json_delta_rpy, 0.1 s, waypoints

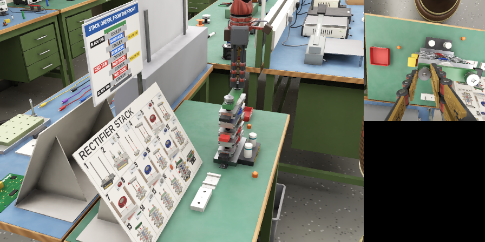R 519 -262 243, 0 0 -100, 17 99 0, 28. Camera 665 861 703, 3 -88 -48, -100 -2 -2

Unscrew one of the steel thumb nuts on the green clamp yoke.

{"arm": {"position": {"x": 0.0, "y": 0.6, "z": 0.1}, "rotation": {"roll": 0.2, "pitch": 0.1, "yaw": 40.4}, "grip": 0.00}}
